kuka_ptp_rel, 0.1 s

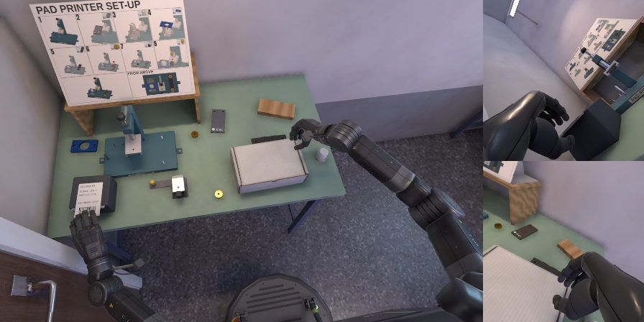R joints 54 24 -54 80 40 -63 46, 600 -76 142, -1 28 -96, 100 5 0, 22, tips 15 29 124, 21 66 125, 4 66 125, -12 66 121, -27 68 109. L joints 3 18 43 65 -48 38 49, 455 607 77, 83 33 -45, -49 2 -87, 26, tips 15 -26 125, 21 -67 125, 4 -67 125, -13 -68 121, -27 -69 109. Torso joints 355. Base. Camera 125 240 1004, 44 -12 -89, -17 -98 5

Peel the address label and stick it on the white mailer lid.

R: GRIP(22.4)
L: PTP_REL {A1 1.08, A2 0.22, A3 0.08, A4 -1.43, A5 0.28, A6 0.52, A7 -0.79}
L: GRIP(26.1)
